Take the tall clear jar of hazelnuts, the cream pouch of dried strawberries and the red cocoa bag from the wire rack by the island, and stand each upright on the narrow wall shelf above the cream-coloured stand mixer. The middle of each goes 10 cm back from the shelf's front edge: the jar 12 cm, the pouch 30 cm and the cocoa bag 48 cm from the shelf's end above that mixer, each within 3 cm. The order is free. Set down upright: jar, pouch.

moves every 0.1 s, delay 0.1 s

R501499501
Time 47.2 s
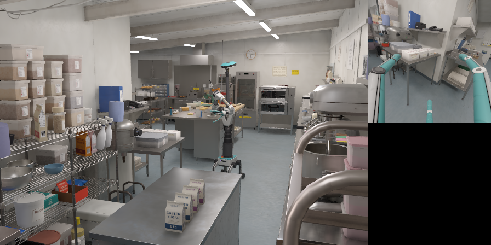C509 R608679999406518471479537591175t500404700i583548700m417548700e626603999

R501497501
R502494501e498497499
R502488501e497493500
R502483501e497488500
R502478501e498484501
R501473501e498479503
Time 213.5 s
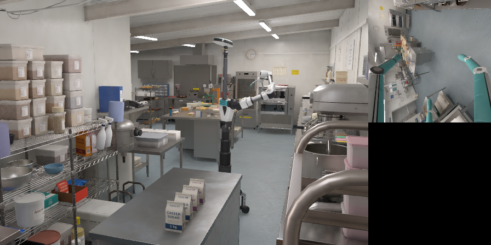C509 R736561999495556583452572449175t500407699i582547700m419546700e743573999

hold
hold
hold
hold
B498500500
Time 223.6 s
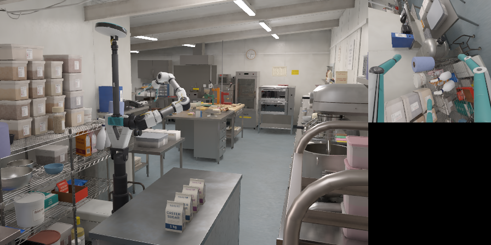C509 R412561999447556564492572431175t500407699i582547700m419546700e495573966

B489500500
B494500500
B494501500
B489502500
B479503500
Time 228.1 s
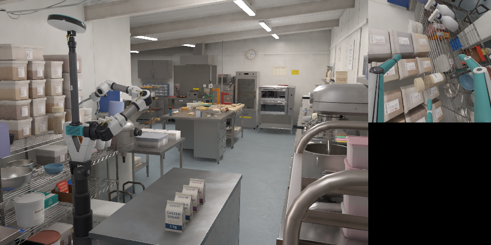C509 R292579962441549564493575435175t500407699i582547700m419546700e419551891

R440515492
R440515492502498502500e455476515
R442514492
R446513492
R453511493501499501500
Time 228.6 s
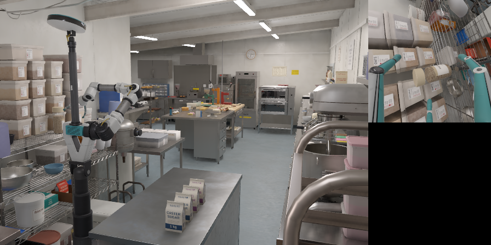C509 R269585959438547563492576436175t500407699i582547700m419546700e398540899

R464509495
R475506496501499501500
R486503497
hold
hold
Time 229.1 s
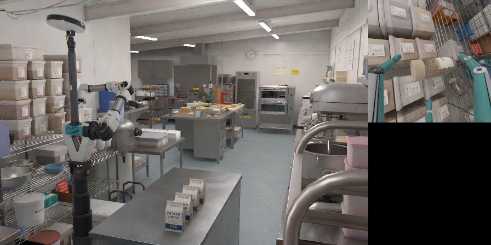C509 R257588958437546563492577436175t500407699i582547700m419546700e389538901

R498499499
hold
R497500500
R493504504
R488509510e489501506
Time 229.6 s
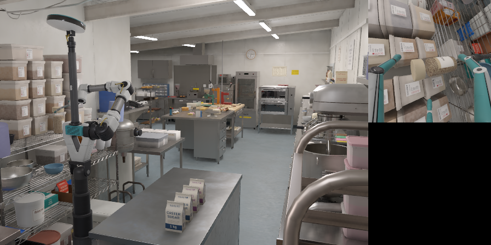C509 R256588959437545563492577437175t500407699i582547700m419546700e388538902

R482515517501500500500
R477519522
R473520524
R472520526
R472520526
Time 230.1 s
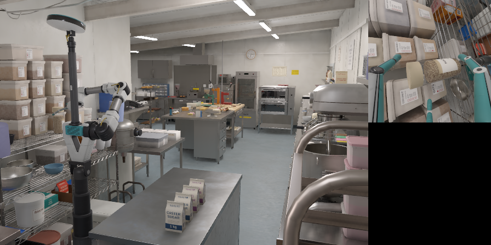C509 R246597969437545563492577437175t500407699i582547700m419546700e378541909

R473519525e473512518
R475517523e475511515
R477515520e477511513
R480512517e481511512
R483511514e484510511
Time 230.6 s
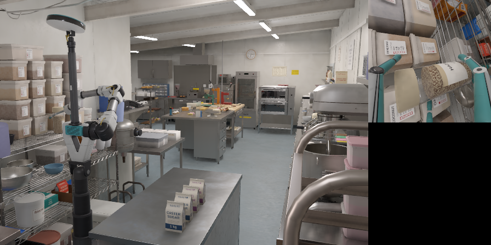C509 R237603978437545563492577437175t500407699i582547700m419546700e367546916

R485509513e486509509
R486509512
R486508511
R488507509
R492504506
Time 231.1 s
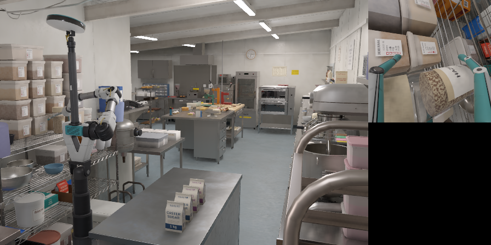C509 R232607983437545563492577437175t500407699i582547700m419546700e361550919

hold
hold
Rt500503500i498499500m502499500
Rt500505500i496498500m504498500
Rt500505500i496498500m504498500
Rt500505500i496498500m504498500
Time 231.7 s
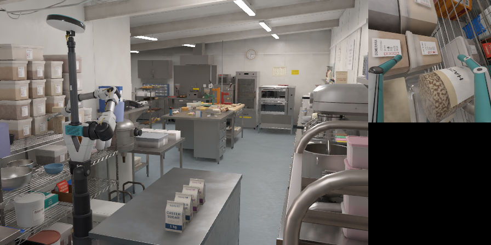C509 R231608984437545563492577437164t500412700i577544700m424544700e360551920

Rt500505500i496498500m504498500
Rt500505500i497498500m504498500
Rt500505500i497498500m503498500
Rt500505500i497498500m503498500
Rt500505500i497498500m503498500
Rt500504500i497498500m503498500
Rt500505500i497498500m503498500
Rt500505500i497498500m503498500
Rt500505500i497498500m504498500
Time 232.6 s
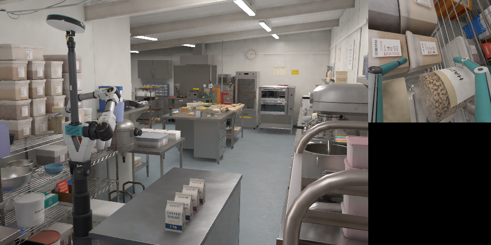C509 R231608984437545563492577437141t500426700i568539700m433539700e360551920

Rt500505500i497498500m504498500
Rt500505500i497498500m504498500
Rt500505500i497498500m504498500
Rt500505500i497498500m504498500
Rt500505500i497498500m504498500
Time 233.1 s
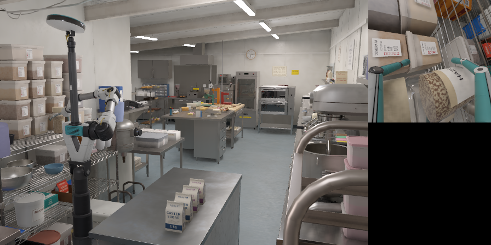C509 R231608984437545563492577437127t500435700i563536700m439535700e360551920

Rt500505500i496498500m504498500
Rt500505500m504498500
Rt500505500i496498500m504498500
Rt500505500i496498500m504497500
Rt500505500i496498500m504497500
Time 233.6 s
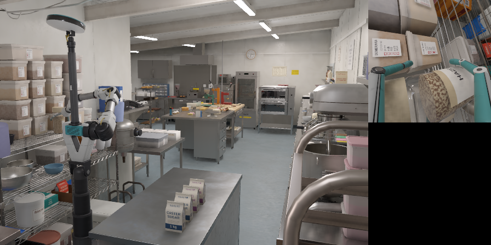C509 R231608984437545563492577437112t500443700i558533700m445532700e360551920

Rt500505500i496498500m504497500
Rt500505500i496498500m504498500
Rt500505500i496498500m504498500
Rt500505500i496498500m504498500
Rt500505500i496498500m500501500
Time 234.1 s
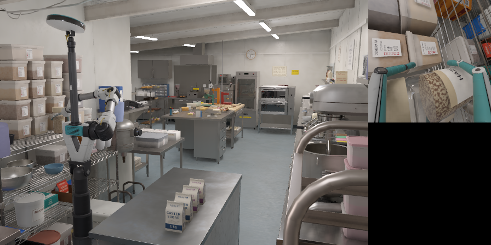C509 R231608984437545563492577437098t500451700i552530700m451528700e360551920

Rt500505500i496498500m499501500
Rt500505500i496498500
Rt500505500i496498500
Rt500505500i496498500
Rt500505500i496497500
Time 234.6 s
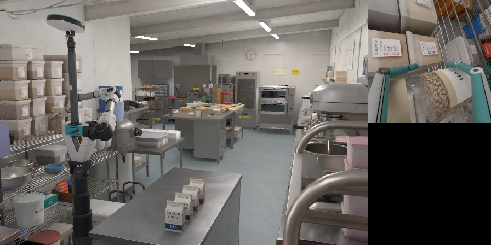C509 R231608984437545563492577437088t500460700i546527700m450529699e360551920

Rt500505500i496497500
Rt500505500i496497500
Rt500505500i496498500
Rt500505500i496498500
Rt500505500i495498500
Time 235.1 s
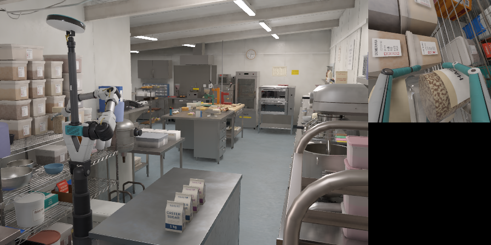C509 R231608984437545563492577437078t500468700i539523700m450529699e360551920

Rt500505500i496498500
Rt500505500i496497500
Rt500505500i496497500
Rt500505500i495497500
Rt500505500i495497500
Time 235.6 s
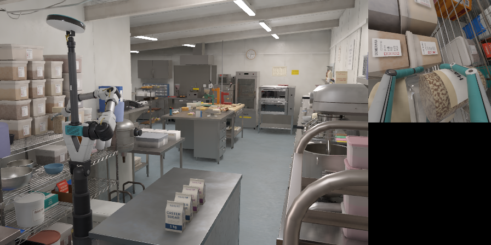C509 R231608984437545563492577437067t500477700i533519700m450529699e360551920

Rt500505500i495497500
Rt500505500i495497500
Rt500501500i495498500
Ri494498500
Ri494498500
Ri498500499
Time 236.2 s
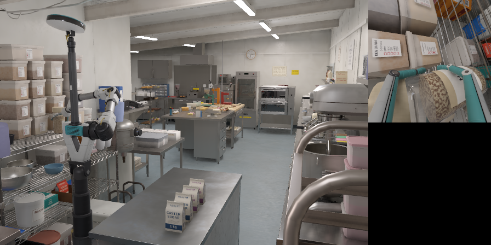C509 R231608984437545563492577437059t500481700i526514700m449529699e360551920

Rt500516495i480490494m520488499
Rt500530488i462479484m541476493
Rt500538481i450474474m554469484
Rt500533483i462487482m553468485
Rt500529486i474500491m547467488
Rt500526488i474501492m544466489
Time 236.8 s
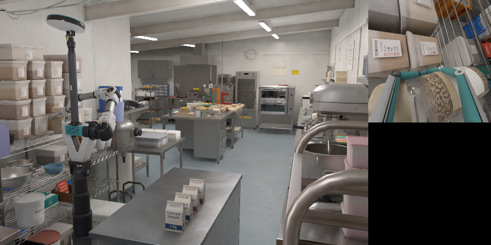C509 R231608985437545563492577437030t500494694i508496692m458527696e360551920

Ri473502492m543465489
Ri472503491m543464489
hold
R499499497i472504490m543463488
R499492497i472505491m542462488
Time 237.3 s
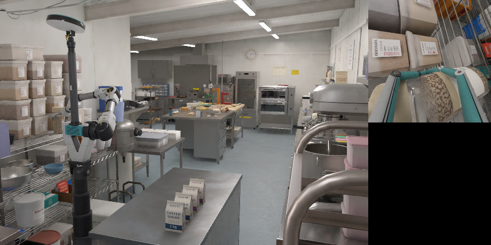C509 R231608984437545563492577437030t500494694i508497692m457526696e360550920

R500484497
R501474496t499526488i473506491m542461488
R502466496500500501500e508491493
R503466495t499523490i472504491m543459488
R503472495498500500500
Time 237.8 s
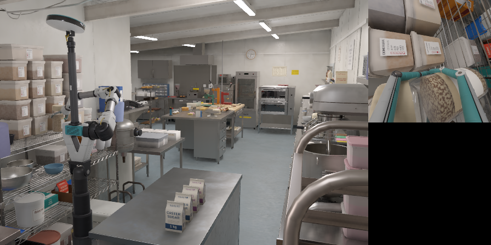C509 R231601984437544564492578438029t500497693i507500693m455527696e362547917

R502482496t499522490i473505491m543458488
R502490497
Rt499522490i473506491m543458488
Rt499521490
Rt499521490i474507491
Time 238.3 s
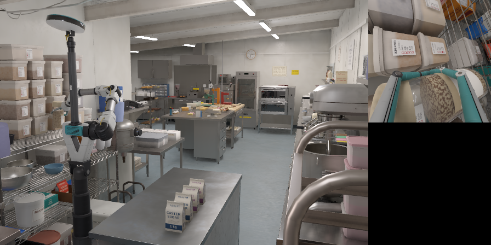C509 R232596984437545564492578438029t500498693i507502694m454527695e363547917

Rt499521491
Rt499521491i475508492
R502497497497500499500t499521490
R503497496t498520490i475508492
Rt498520490i476508492
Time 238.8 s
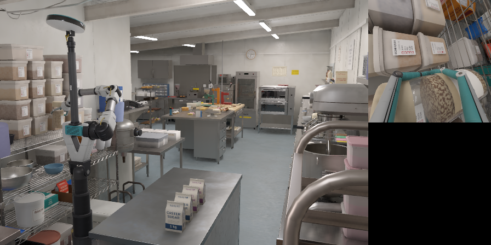C509 R232596983437545563493577437029t500498693i507503694m454526695e363547917

Rt498520491i476508493
R501497496t498520491i477508493
Rt498520491
Rt498520491m543458488
R502496496t498520491
R506493492t498520491
R512488486t498520491
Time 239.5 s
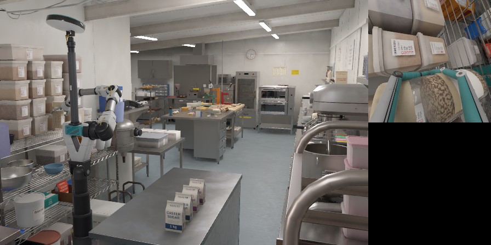C509 R232595983437546563493577437029t500498693i507503694m453526695e364547916

R520481478t498520491
R528476470t498520491
R535471465t498520491e536484478
R538469462498501500500t498520491e539483474
R542470465498503500500t498519491e539484472
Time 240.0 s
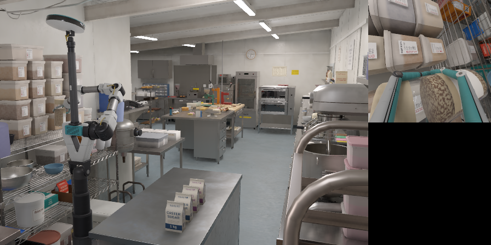C509 R242588973437545563493578437029t500499693i506503694m453526695e376540908

R543471468498505499500t498519491e539488473
R546474475498508499500t498519491m544459488e536489471
R548476481498511499500t498519491e533489470
R551479488497514499500t498519491
R553480493498517499500t498519491
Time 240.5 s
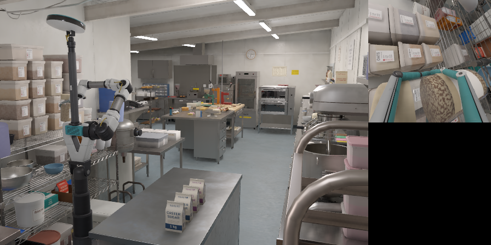C509 R262577962444545570486578439029t500498693i506503694m453526695e391534894

R554482498498519499500t498519491i476508493
R554483501498520499500t498519491
R554483502498521499500t498519491
R555484503498521499500t498519491i476507492e514492468
R555484503498521499500t498519491e513493469
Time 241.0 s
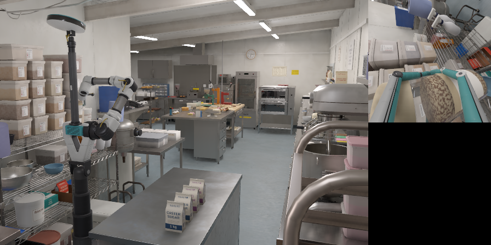C509 R291570963468545583468578446029t500499693i506503694m453526695e399530880

R555483502498521500500t498519491
R554483502498521500500t498519491
R554483503498521500500t498519491e512500484
R554483504498521500500t498519491e513504492
R554483504498521500500t498519491e512504493
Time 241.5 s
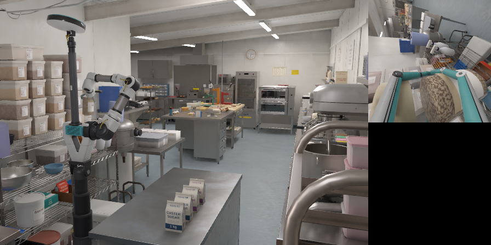C509 R317564965494545589454578457029t500498693i506503694m453526695e404528871

R554483504498522500500t498519491
R554482504499522500500t498519491e509503493
R554482503499521500500t498519491e511506499
R554482504499521500500t498519491e511506500
R554483505499521500500t498519491e508503497
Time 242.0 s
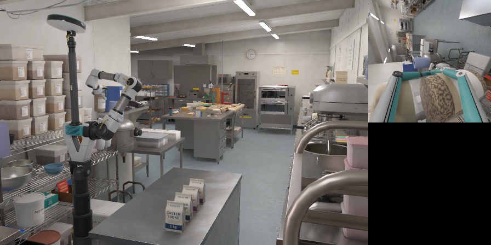C509 R341558967519545587444578472029t500499693i506503694m453526695e408530869

R554483505499521500500t498519491m544460487e505501493
R553482504499521500500t498519492e504500493
R553482504499521501500t498519492m544460488e503500494
R553483505499521501500t498519491e502500496
R554483506499521501500t498518491e502500498
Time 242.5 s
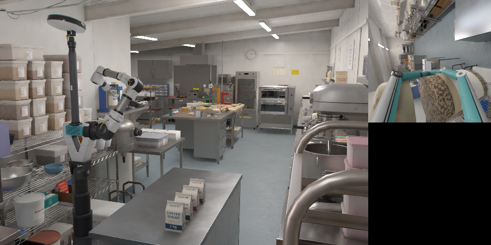C509 R367552969544545577438578490028t500499693i506504694m453525694e409530866

R553482505499521500500t498518491e501500499
R553482505500521501500t498518492e501501501
R553482505500521501500t498518492e500501503
R553483505500521501500t498518492e500501505
R549484505500519501500t498518492e498499504
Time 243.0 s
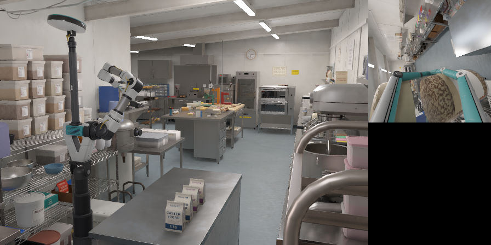C509 R393546971566545560438578509028t500499693i506504694m453525694e408529868

R543485504500517501500t498518492e496498502
R531487503500513501500t498518492m544461488e496499502
R521489501500509501500t498518492i476506492e498500502
R510492500500505501500t498518492e501502501
Rt498518492e503502500
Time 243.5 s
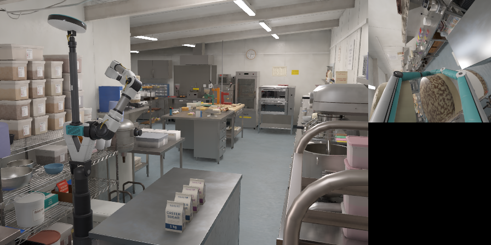C509 R411542973577545545442579522028t500499693i506504694m454526694e405528869

R498496498t498518492
Rt498518492
R496496498501500502500t498518492
R496496498502500503500t498518492
Rt498518492
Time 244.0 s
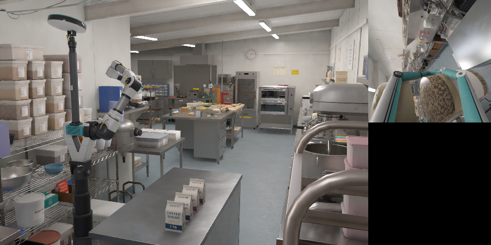C509 R412542973578545544442578523028t500499693i506504694m454526694e405528870

Rt498518492
Rt498518492
Rt498518492 B504499500
R497496498501500503500t498518492 B513498500
Rt498518492 B523496500
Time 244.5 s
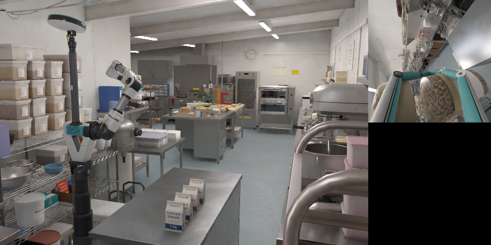C509 R413541975578545545442578524028t500499693i506504694m454526694e407529871

Rt498518492 B533495500
Rt498518492 B543493500
R499497499t498518492 B551492500
Rt498518492 B558491500
Rt498518492 B563490500
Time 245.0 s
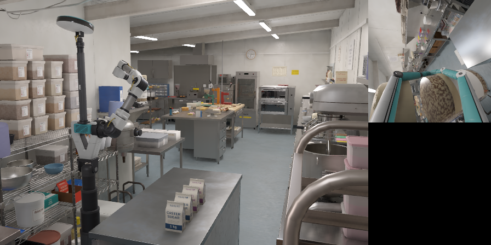C509 R425542995577545545441577524028t500499693i506504694m454526694e419529892

Rt498518492 B567490501
Rt498518492 B568490501
Rt498518492 B569490500
Rt498518492 B568489500
Rt498518492 B566489500
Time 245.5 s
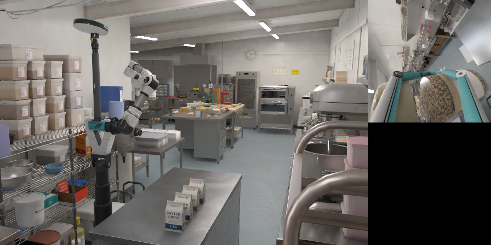C509 R444542999577545545441577524028t500499693i506504694m454526694e436529924

Rt498518492 B561490501
Rt498518492m545461488 B555492501
Rt498518492 B548493500
Rt498518492 B540494500
Rt498518492 B531495500
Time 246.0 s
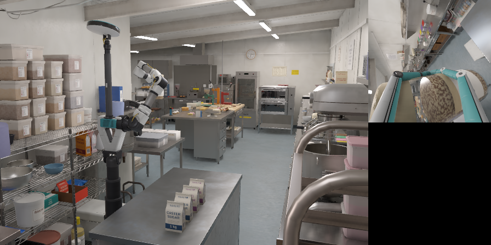C509 R456542999577545545441577524028t500499693i506504694m454526694e449529948

Rt498518492 B521497500
Rt498518492 B510498500
Rt498518492
Rt498518492
Rt498518492i475506491
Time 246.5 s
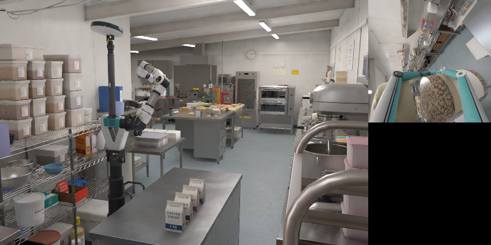C509 R458542999577545545441577524028t500499693i506504694m454526694e452528953

Rt498518492
Rt498518492
Rt498518492
Rt498518492
Rt498518492
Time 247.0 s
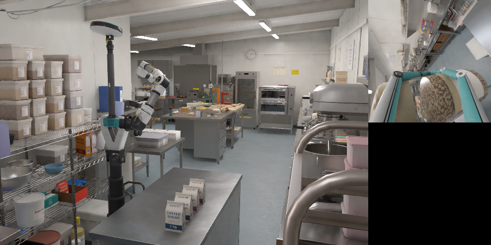C509 R458542999577545545441577524028t500499693i506504694m454526694e452529953

Rt498518492
Rt498518492
Rt498518492
Rt498518492
Rt498518492
Rt498518492 B504500500
Rt498518492 B510500500
